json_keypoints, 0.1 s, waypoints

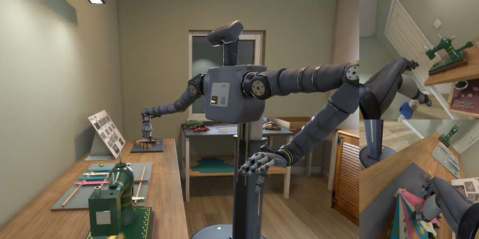R 173 -675 43, -6 2 -100, 42 91 0, 20, tips 16 22 106, 17 72 108, 7 44 74, -10 40 66, -22 40 59. L 337 379 152, 72 0 -70, -70 0 -72, 96, tips 15 12 123, 21 -106 124, 4 -106 125, -13 -107 122, -28 -104 102. Base. Camera 900 829 459, -54 -83 -16, -83 55 -1
{"right": {"points": [179.5, -677.7, 163.1, 164.2, -693.1, 43.4, 181.1, -656.5, 43.3], "thumb": [16.4, 22.2, 106.2], "index": [16.9, 71.5, 107.6], "middle": [6.7, 43.5, 74.2], "ring": [-9.6, 40.1, 65.7], "little": [-21.8, 39.6, 59.2]}, "left": {"points": [251.1, 379.2, 236.0, 296.9, 378.7, 110.8, 377.7, 379.2, 194.1], "thumb": [15.1, 12.0, 123.1], "index": [21.1, -105.7, 124.2], "middle": [4.0, -106.2, 125.3], "ring": [-12.5, -106.9, 121.6], "little": [-28.1, -104.4, 102.2]}, "base": [0.0, 0.0, 0.000]}

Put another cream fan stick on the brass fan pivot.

{"right": {"points": [179.7, -673.2, 178.7, 165.4, -689.5, 58.9, 182.2, -652.9, 58.7], "thumb": [16.5, 22.4, 106.2], "index": [16.9, 71.6, 107.5], "middle": [6.7, 43.6, 73.4], "ring": [-9.7, 40.2, 64.8], "little": [-21.7, 39.6, 59.3]}, "left": {"points": [251.1, 379.2, 236.2, 296.9, 378.6, 111.0, 377.6, 379.1, 194.4]}}
